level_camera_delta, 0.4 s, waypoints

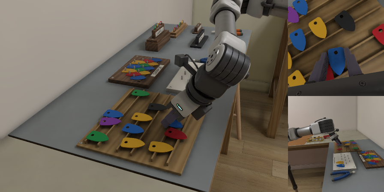R 54 397 567, -43 81 39, 67 0 74, 33. Camera 1230, -2 50 86, 100 4 0

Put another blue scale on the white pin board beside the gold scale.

R516473533499497500496
